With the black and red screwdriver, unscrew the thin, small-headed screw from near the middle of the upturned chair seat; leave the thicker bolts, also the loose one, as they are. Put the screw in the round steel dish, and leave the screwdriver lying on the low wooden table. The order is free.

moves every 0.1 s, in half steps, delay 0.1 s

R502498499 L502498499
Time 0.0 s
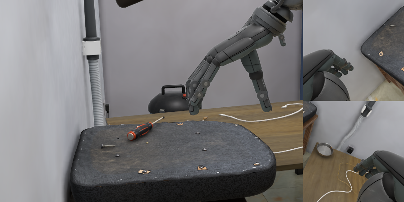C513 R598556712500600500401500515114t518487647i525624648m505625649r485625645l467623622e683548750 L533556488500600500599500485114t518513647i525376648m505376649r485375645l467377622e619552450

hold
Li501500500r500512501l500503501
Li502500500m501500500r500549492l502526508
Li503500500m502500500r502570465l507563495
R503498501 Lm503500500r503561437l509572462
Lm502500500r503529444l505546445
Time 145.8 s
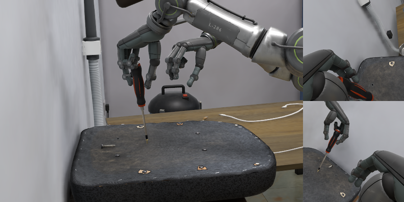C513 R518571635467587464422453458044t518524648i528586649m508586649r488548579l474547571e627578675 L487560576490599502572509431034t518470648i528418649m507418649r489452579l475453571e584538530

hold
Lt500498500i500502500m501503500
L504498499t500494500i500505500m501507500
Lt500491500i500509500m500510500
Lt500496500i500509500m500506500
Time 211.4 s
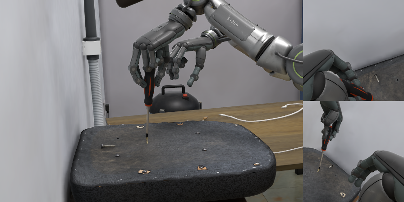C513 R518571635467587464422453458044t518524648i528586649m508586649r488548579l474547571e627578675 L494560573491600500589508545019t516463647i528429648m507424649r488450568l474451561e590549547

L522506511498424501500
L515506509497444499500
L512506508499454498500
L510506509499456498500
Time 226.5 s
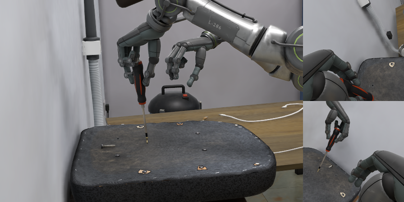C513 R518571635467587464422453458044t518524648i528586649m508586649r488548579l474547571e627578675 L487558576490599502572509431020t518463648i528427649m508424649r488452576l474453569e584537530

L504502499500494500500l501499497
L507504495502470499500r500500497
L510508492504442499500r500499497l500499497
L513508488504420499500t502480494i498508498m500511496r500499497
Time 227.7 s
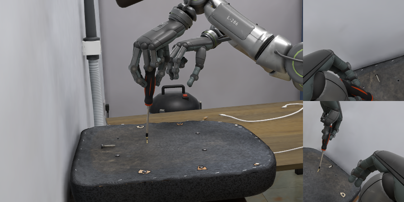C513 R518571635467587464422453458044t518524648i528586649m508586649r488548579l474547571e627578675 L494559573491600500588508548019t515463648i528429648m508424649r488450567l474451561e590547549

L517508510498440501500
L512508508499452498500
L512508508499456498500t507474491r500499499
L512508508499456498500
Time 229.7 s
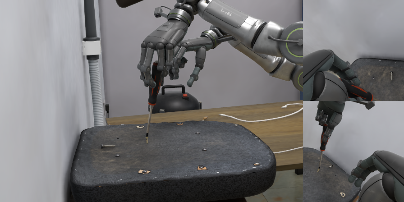C513 R518571635467587464422453458044t518524648i528586649m508586649r488548579l474547571e627578675 L497560574491600496563509577024t517466648i529425649m508422649r488449566l474451560e590539558

L478494489496594495500i499492500m500496500r500502507
L473490492495610498500t501502500i500496500m500499500r500501505l501502507
L473490498494618500500t501500500m500502500r500501503l501501504
L477490503494616502500r500500502
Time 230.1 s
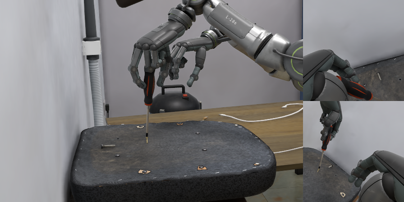C513 R518571635467587464422453458044t518524648i528586649m508586649r488548579l474547571e627578675 L493560573493600498593508537036t517471648i528418649m508417649r488451572l474453565e590548548

L481488506494612502500m500501500r500500502l500500502
L484490509496604501500r500500502
L487492510499598503500r500500502l500500502
L491494510499592503500r500500502l501500502
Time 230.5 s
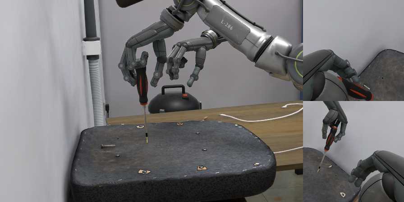C513 R518571635467587464422453458044t518524648i528586649m508586649r488548579l474547571e627578675 L489559574492600498595507470035t517470648i528418649m508418649r488451574l474453568e587546535

L495494509501570504500r500500502
L498494505501540504500r500500502l501500502
L501494502r500500502
hold
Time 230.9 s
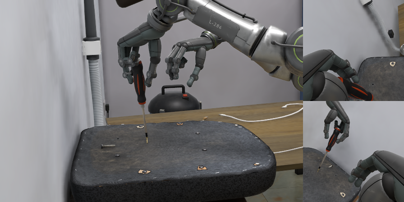C513 R518571635467587464422453458044t518524648i528586649m508586649r488548579l474547571e627578675 L487558576490600502573508432035t517470648i528418649m508418649r488452577l475453570e584538530

Lr500501501
Lt500499500i500499501m500501500
Lt500496500i500503501m500504500
Lt500492500i500506500m500508500
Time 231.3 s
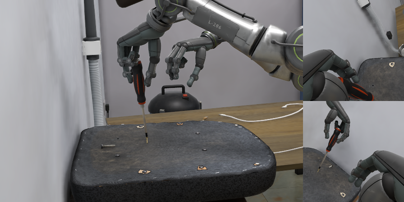C513 R518571635468587464422453458044t518524648i528586649m508586649r488548579l474547571e627578675 L487558576490599502572509431034t517470648i528417649m508419649r488452578l475453571e584537530

Lt500490500i500510500m500505500
Lt500496500i500506500m500505500
Lt500502500i500505500m500500499
Lt501492498i499503499m500505498l500500499
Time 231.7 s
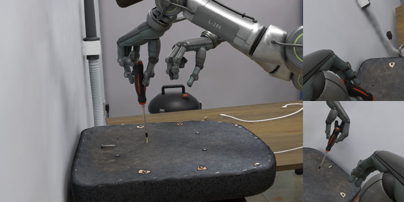C513 R518571635467587464422453458044t518524648i528586649m508586649r488548579l474547571e627578675 L487558576490599502572509431023t517465649i529425650m508423650r488452578l475453571e584537530

Lt502481494i498507497m499509496r500499497l500500497
Lt503471490i498510496m499513495r500500496
L504500500t503472490i498512496m499513495l501499497
L504502500500498500500t502474491m500514495r500500497l501499497
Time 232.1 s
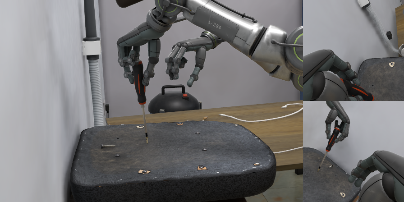C513 R518571635468587464422453458044t518524648i528586649m508586649r488548579l474547571e627578675 L487558576490599502572509431019t518462648i528427649m507424649r488452575l475453569e584537530

L506504498502478499500r500500497l501499497
L508508493503448497500r500500497l500500497
L511510489503426497500r500499497l500500497
L514510488504410499500r500499497
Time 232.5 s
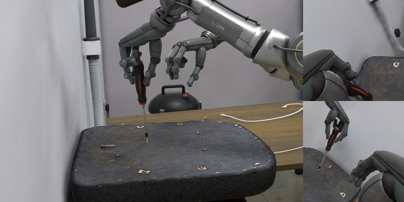C513 R518571635467587464422453458044t518524648i528586649m508586649r488548579l474547571e627578675 L488558575491600502583509444019t517462648i528427649m508424649r488452572l475452565e585541531

L517510489504402499500m499514494r500499497l500499497
L522510491506394498500
L526510494506386498500r500499497l500499498
L529510497506382500500
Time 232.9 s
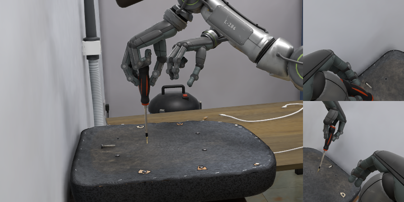C513 R518571635467587464422453458044t518524648i528586649m508586649r488548579l474547571e627578675 L491559573491600500600509500019t517462648i528428649m507424649r488451569l474452562e588549538

L531510503504380500500
L531510507503388501500r499498499l500499499
L526510511500410500500
L519508510498432501500
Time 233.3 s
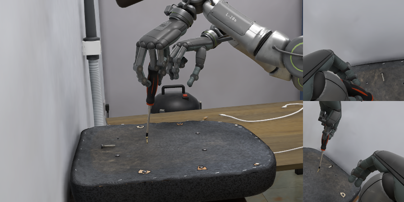C513 R518571635467587464422453458044t518524648i528586649m508586649r488548579l474547571e627578675 L495559573491600499577508563019t517462648i528428649m507424649r488450567l474451561e590545552

L515508509497448499500
L512508508499456498500
L510508509499458498500
L512508508499460498500
